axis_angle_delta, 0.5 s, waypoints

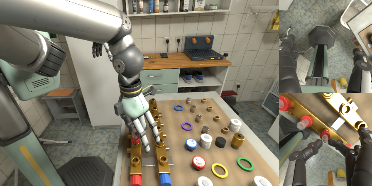R 184 -532 137, 1 0 -100, -2 -100 0, 10, tips 0 -16 144, 23 78 145, 0 12 146, -23 78 145. L 408 -47 239, 0 0 -100, 0 -100 0, 126, tips 0 76 145, 23 -74 147, 0 -74 147, -23 -74 147. Base. Camera -35 -788 482, 60 61 -52, 70 -72 -4

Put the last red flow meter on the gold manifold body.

right position: 0.0 0.0 -0.1; rotation: 0.00 0.00 -1.00 33.4; gripper: 0.0; thumb: 0.0 1.3 -0.6; index: 0.0 0.1 0.0; middle: 0.0 -1.9 -0.9; ring: 0.0 0.0 0.0
left position: 0.0 0.0 0.0
base: 0.0 0.0 0.0
